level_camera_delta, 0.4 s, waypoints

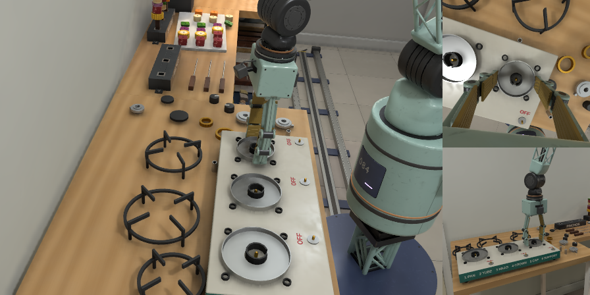R 134 660 935, -5 100 0, -12 0 99, 95. Base. Camera 743, 4 59 81, 100 -7 0

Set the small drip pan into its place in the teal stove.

R500500500500500500512
